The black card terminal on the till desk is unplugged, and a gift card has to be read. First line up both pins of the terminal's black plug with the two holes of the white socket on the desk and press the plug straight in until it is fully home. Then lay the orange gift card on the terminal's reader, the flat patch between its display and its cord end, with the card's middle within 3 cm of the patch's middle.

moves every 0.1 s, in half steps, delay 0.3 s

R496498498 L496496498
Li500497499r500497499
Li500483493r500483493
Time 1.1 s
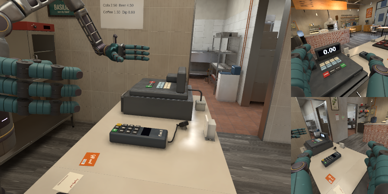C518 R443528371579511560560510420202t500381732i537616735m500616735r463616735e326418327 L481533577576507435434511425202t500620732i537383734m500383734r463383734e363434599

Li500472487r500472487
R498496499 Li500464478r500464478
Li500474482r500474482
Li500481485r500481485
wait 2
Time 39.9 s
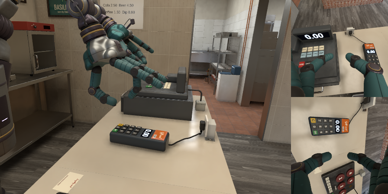C518 R480560426542591492586458473054t500458714i537664707m500540716r463664707e364402439 L493535520569570483472505404045t500538732i537336707m500465734r463336706e358391548

hold
hold
hold
hold
hold
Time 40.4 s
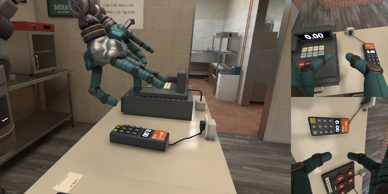C518 R480560426541591492587458473054t500458714i537664707m500540716r463664707e364402439 L493535520569570483472505404045t500538732i537336707m500465734r463336706e358391549

hold
hold
hold
hold
hold
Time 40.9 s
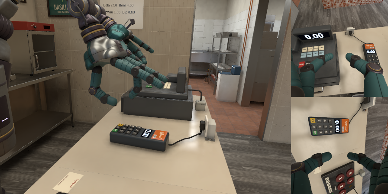C518 R480560426541591492587458473054t500458714i537664707m500540716r463664707e364402439 L493535520569570483472505404045t500538732i537336707m500465734r463336706e358391549

done
